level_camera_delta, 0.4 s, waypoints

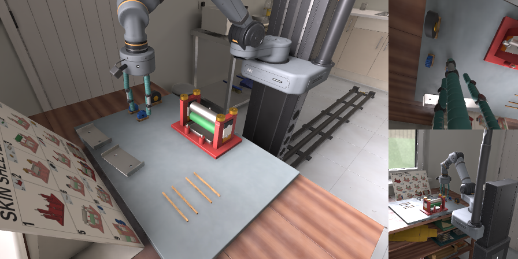R -169 387 650, -3 100 5, 98 2 19, 57. Base. Camera 467, 2 60 80, 100 -3 0

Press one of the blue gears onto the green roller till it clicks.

R500504498500500501500
